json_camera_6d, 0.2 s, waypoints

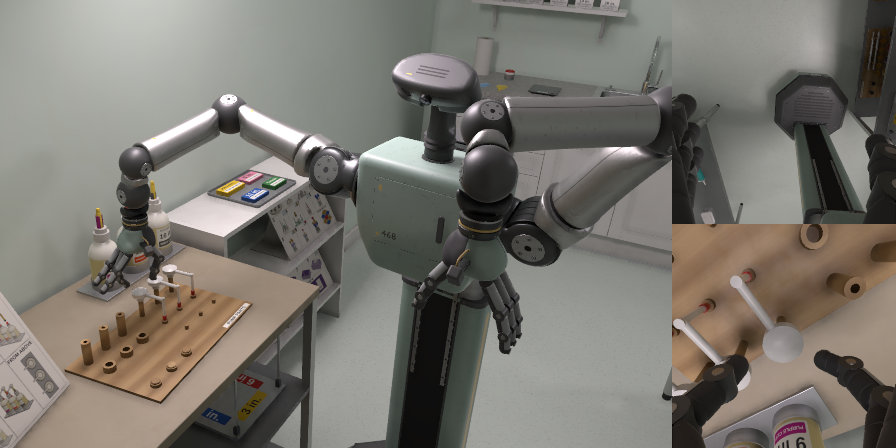R -498 137 1527, -8 91 41, -76 21 -62, 51, tips 0 -38 145, 23 99 132, 0 31 146, -23 98 133. L 194 142 914, -5 90 44, -83 -28 49, 126, tips 0 76 145, 23 -74 147, 0 -74 147, -23 -74 147. Base. Camera 940, 5 -90 -44
{"right": {"position": [-0.498, 0.137, 1.527], "rotation": [0.647, 0.364, -0.670, -0.758, 0.212, -0.617], "gripper": 0.051, "thumb": [0.000, -0.038, 0.145], "index": [0.023, 0.099, 0.132], "middle": [0.000, 0.031, 0.146], "ring": [-0.023, 0.098, 0.133]}, "left": {"position": [0.194, 0.142, 0.914], "rotation": [-0.563, 0.342, -0.753, -0.825, -0.283, 0.489], "gripper": 0.126, "thumb": [0.000, 0.076, 0.145], "index": [0.023, -0.074, 0.147], "middle": [0.000, -0.074, 0.147], "ring": [-0.023, -0.074, 0.147]}, "base": [0.000, 0.000, 0.000]}

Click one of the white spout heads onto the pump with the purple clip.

{"right": {"position": [-0.499, 0.141, 1.529], "rotation": [0.651, 0.362, -0.667, -0.755, 0.214, -0.620], "gripper": 0.054, "thumb": [0.000, -0.038, 0.145], "index": [0.023, 0.102, 0.130], "middle": [0.000, 0.034, 0.146], "ring": [-0.023, 0.102, 0.129]}, "left": {"position": [0.193, 0.142, 0.914], "rotation": [-0.563, 0.341, -0.753, -0.825, -0.283, 0.488], "gripper": 0.126, "thumb": [0.000, 0.076, 0.145], "index": [0.023, -0.074, 0.147], "middle": [0.000, -0.074, 0.147], "ring": [-0.023, -0.074, 0.147]}, "base": [0.000, 0.000, 0.000]}
